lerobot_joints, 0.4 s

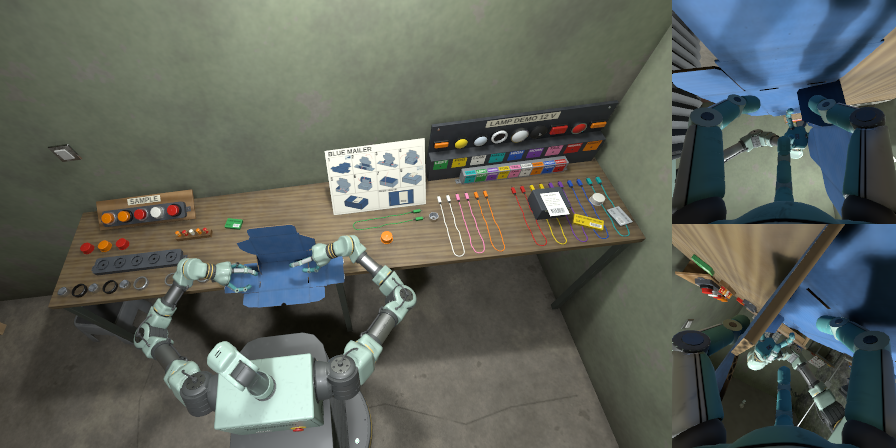R joints 62 42 -56 94 -83 69 11, 537 -68 905, 7 90 -44, -99 1 -14, 85, tips 0 -51 146, 42 25 147, -44 26 147. L joints 60 49 -48 103 -99 86 45, 497 135 904, 6 -76 -64, 92 30 -26, 62, tips 0 40 146, 34 -19 146, -33 -19 147. Torso joints 246. Base. Camera -188 -295 2238, 55 4 -83, -9 -99 -10
{"right_j1.pos": 61.5, "right_j2.pos": 42.1, "right_j3.pos": -55.6, "right_j4.pos": 93.6, "right_j5.pos": -83.2, "right_j6.pos": 68.7, "right_j7.pos": 11.1, "right_grip.pos": 60, "right_thumb_x.pos": 0.0, "right_thumb_y.pos": -50.9, "right_thumb_z.pos": 146.5, "right_index_x.pos": 42.4, "right_index_y.pos": 24.7, "right_index_z.pos": 147.0, "right_middle_x.pos": -44.0, "right_middle_y.pos": 25.6, "right_middle_z.pos": 146.6, "left_j1.pos": 60.4, "left_j2.pos": 48.6, "left_j3.pos": -48.0, "left_j4.pos": 103.2, "left_j5.pos": -99.1, "left_j6.pos": 86.2, "left_j7.pos": 45.3, "left_grip.pos": 44, "left_thumb_x.pos": 0.0, "left_thumb_y.pos": 40.0, "left_thumb_z.pos": 146.3, "left_index_x.pos": 33.7, "left_index_y.pos": -19.4, "left_index_z.pos": 146.5, "left_middle_x.pos": -33.3, "left_middle_y.pos": -19.1, "left_middle_z.pos": 146.5, "t1.pos": 246.2, "forward.pos": 0.0, "left.pos": 0.0, "turn_left.pos": 0.0}

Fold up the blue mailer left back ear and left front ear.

{"right_j1.pos": 59.1, "right_j2.pos": 41.8, "right_j3.pos": -55.7, "right_j4.pos": 92.8, "right_j5.pos": -83.3, "right_j6.pos": 67.4, "right_j7.pos": 8.3, "right_grip.pos": 79, "right_thumb_x.pos": 0.0, "right_thumb_y.pos": -48.9, "right_thumb_z.pos": 146.8, "right_index_x.pos": 89.5, "right_index_y.pos": 33.8, "right_index_z.pos": 134.0, "right_middle_x.pos": -43.7, "right_middle_y.pos": 25.8, "right_middle_z.pos": 146.6, "left_j1.pos": 39.0, "left_j2.pos": 65.9, "left_j3.pos": -36.3, "left_j4.pos": 115.2, "left_j5.pos": -77.6, "left_j6.pos": 72.4, "left_j7.pos": 44.8, "left_grip.pos": 43, "left_thumb_x.pos": 0.0, "left_thumb_y.pos": 38.7, "left_thumb_z.pos": 146.3, "left_index_x.pos": 33.8, "left_index_y.pos": -19.3, "left_index_z.pos": 146.4, "left_middle_x.pos": -33.5, "left_middle_y.pos": -19.1, "left_middle_z.pos": 146.5, "t1.pos": 245.9, "forward.pos": -0.1, "left.pos": -0.2, "turn_left.pos": 0.0}
